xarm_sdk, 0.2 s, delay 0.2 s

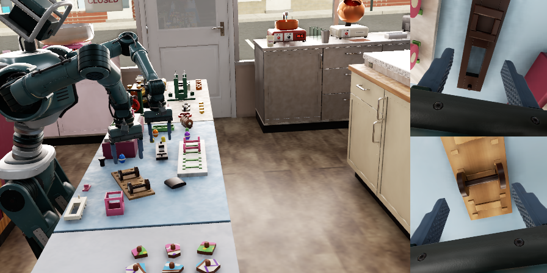R 339 -102 927, 0 2 -100, -93 -37 0, 82. L 439 140 914, 1 0 -100, -100 -8 -1, 62. Base. Camera 591 -1632 1508, 2 95 -32, 100 -3 -5
right.set_servo_cartesian([339.5, -102.4, 927.5, -179.8, 0.9, -68.0])
right.set_gripper_position(631)
left.set_servo_cartesian([439.3, 139.9, 914.5, -179.6, 0.2, -85.7])
left.set_gripper_position(480)
base.move(0.0, 0.0, 0.0)

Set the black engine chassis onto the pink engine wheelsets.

right.set_servo_cartesian([334.9, -106.8, 925.5, -180.0, 0.5, -67.5])
left.set_servo_cartesian([439.6, 139.5, 914.3, -179.6, 0.0, -85.7])
base.move(-0.1, -0.1, 0.0)
